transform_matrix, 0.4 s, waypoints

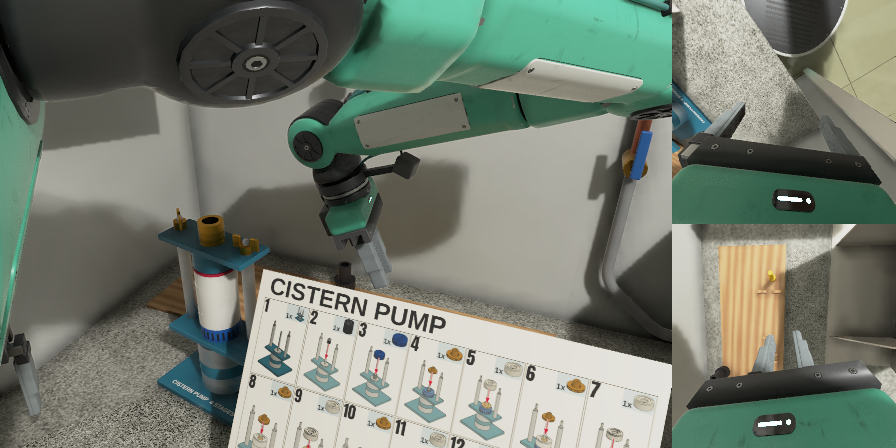R 393 -497 983, -21 -32 -92, -84 55 0, 27. L 347 3 942, 0 0 -100, 0 100 0, 110. Base. Camera -203 -198 1402, 83 -32 -46, -36 -93 0
right matrix: -0.504 -0.838 -0.208 0.393 -0.774 0.545 -0.322 -0.497 0.383 -0.001 -0.924 0.983; gripper: 0.027
left matrix: -1.000 0.000 -0.002 0.347 0.000 1.000 0.002 0.003 0.002 0.002 -1.000 0.942; gripper: 0.110
base: 0.000 0.000 0.000

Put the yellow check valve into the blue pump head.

right matrix: -0.110 -0.992 -0.061 0.335 -0.822 0.125 -0.555 -0.624 0.558 -0.011 -0.830 0.905
left matrix: -1.000 0.000 -0.002 0.347 0.000 1.000 0.001 0.002 0.002 0.001 -1.000 0.942
